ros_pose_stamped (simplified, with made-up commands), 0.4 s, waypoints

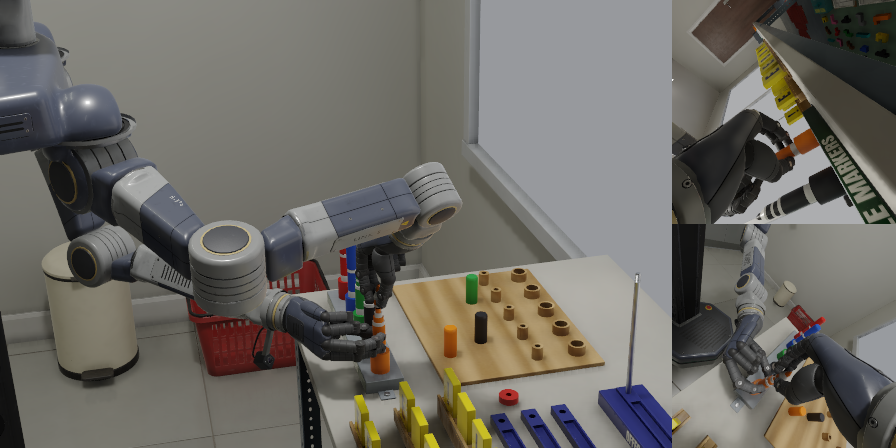R 448 -348 141, -1 3 -100, -6 100 3, 6, tips 15 36 123, 23 55 125, 5 59 125, -10 43 56, -22 41 51. L 444 -345 70, 94 -35 -5, 35 94 0, 12, tips 15 -33 124, 24 -60 125, 6 -60 125, -10 -42 56, -22 -42 51. Base. Camera -191 -1640 905, 37 83 -41, 91 -42 -4
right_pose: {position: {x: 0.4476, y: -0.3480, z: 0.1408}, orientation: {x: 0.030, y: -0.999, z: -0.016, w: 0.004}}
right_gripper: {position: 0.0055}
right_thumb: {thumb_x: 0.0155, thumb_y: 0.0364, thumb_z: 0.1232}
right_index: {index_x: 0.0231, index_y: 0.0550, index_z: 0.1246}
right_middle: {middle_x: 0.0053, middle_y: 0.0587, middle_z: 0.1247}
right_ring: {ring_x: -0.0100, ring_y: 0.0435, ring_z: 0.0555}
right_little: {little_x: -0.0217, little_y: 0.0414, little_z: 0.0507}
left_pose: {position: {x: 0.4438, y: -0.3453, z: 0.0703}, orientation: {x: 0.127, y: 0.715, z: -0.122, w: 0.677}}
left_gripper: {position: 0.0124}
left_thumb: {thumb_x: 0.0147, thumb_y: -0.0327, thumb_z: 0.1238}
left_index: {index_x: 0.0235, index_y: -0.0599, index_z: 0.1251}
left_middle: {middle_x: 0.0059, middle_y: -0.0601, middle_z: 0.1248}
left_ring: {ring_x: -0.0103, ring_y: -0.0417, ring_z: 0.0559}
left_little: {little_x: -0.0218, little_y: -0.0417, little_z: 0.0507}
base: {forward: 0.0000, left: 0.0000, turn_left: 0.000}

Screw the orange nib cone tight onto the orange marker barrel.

right_pose: {position: {x: 0.4456, y: -0.3485, z: 0.1337}, orientation: {x: 0.026, y: -0.999, z: -0.021, w: -0.013}}
right_gripper: {position: 0.0000}
right_thumb: {thumb_x: 0.0144, thumb_y: 0.0483, thumb_z: 0.1192}
right_index: {index_x: 0.0221, index_y: 0.0500, index_z: 0.1226}
right_middle: {middle_x: 0.0053, middle_y: 0.0507, middle_z: 0.1207}
right_ring: {ring_x: -0.0101, ring_y: 0.0437, ring_z: 0.0553}
right_little: {little_x: -0.0211, little_y: 0.0411, little_z: 0.0509}
left_pose: {position: {x: 0.4438, y: -0.3452, z: 0.0703}, orientation: {x: 0.127, y: 0.714, z: -0.122, w: 0.677}}
left_gripper: {position: 0.0003}
left_thumb: {thumb_x: 0.0171, thumb_y: -0.0502, thumb_z: 0.1179}
left_index: {index_x: 0.0217, index_y: -0.0507, index_z: 0.1223}
left_middle: {middle_x: 0.0058, middle_y: -0.0516, middle_z: 0.1210}
left_ring: {ring_x: -0.0102, ring_y: -0.0436, ring_z: 0.0552}
left_little: {little_x: -0.0214, little_y: -0.0417, little_z: 0.0505}
base: {forward: 0.0001, left: 0.0000, turn_left: 0.000}
